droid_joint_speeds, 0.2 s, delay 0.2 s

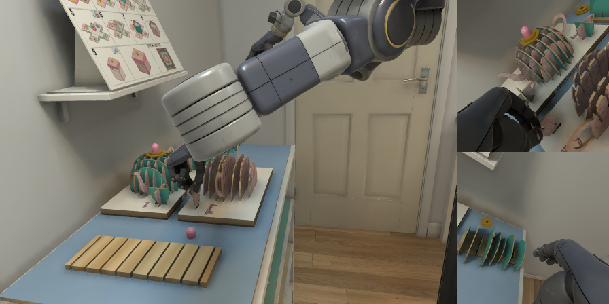R joints 50 71 -51 98 51 -97 27, 540 -269 315, 0 0 -100, 100 0 0, 96, tips 15 -12 123, 21 106 124, 4 106 125, -13 107 122, -28 104 102. L joints 65 72 -110 111 33 -59 67, 467 218 93, -2 -4 -100, -100 -5 2, 0, tips 16 -41 124, 20 -55 124, 5 -52 122, -10 -40 66, -21 -39 60. Torso joints 690. Base. Camera -56 787 436, 56 -77 -32, -82 -57 -6

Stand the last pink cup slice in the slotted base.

[0.00, 0.00, 0.00, 0.00, 0.00, 0.00, 0.00, 0.00, 0.000, 0.000, 0.000, 0.000, 0.000, 0.000, 0.000, 0.000, 0.000, 0.000, 0.000, 0.000, 0.000, 0.000, 0.000, -0.02, -0.01, 0.00, -0.02, 0.01, -0.01, 0.02, 1.00, 0.000, 0.000, 0.000, 0.000, 0.000, 0.000, 0.000, 0.000, 0.000, 0.000, 0.000, 0.000, 0.000, 0.000, 0.000, 0.000, 0.000, 0.000, 0.00]
